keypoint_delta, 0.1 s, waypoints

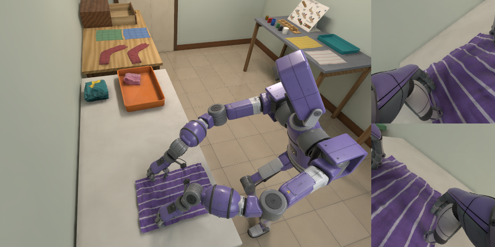R -83 1012 599, 0 100 0, -95 0 -32, 44, tips 15 17 125, 21 76 125, 4 77 125, -12 76 122. L -28 1013 397, 0 100 0, 95 0 31, 44, tips 15 -17 124, 21 -76 125, 4 -76 126, -13 -77 121. Base. Camera 1034, 4 71 70, 100 -5 0

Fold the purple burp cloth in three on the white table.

R500506500504500501496500499t500500500i499500500r500501501 L500506500500500500500500500t499499500m500500500r500501500 B501500500
